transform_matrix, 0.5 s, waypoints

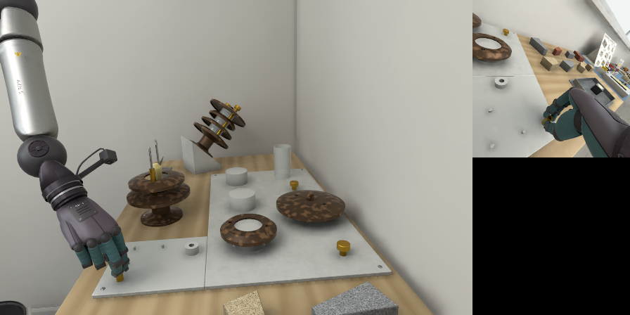R 486 107 860, 12 10 -99, 90 -44 6, 3, tips 14 36 124, 24 54 126, 6 55 125, -10 40 60, -21 39 54. Base. Camera 853 -296 1197, -29 91 -28, 95 29 -5
matrix: 0.429 0.895 0.119 0.486 0.892 -0.441 0.102 0.107 0.144 0.063 -0.988 0.860; gripper: 0.003; thumb: 0.014 0.036 0.124; index: 0.024 0.054 0.126; middle: 0.006 0.055 0.125; ring: -0.010 0.040 0.060; little: -0.021 0.039 0.054
base: 0.000 0.000 0.000

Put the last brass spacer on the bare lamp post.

matrix: 0.316 0.943 0.106 0.479 0.939 -0.327 0.105 0.136 0.134 0.067 -0.989 0.931; gripper: 0.000; thumb: 0.017 0.046 0.121; index: 0.022 0.047 0.124; middle: 0.006 0.052 0.123; ring: -0.011 0.042 0.057; little: -0.021 0.040 0.052
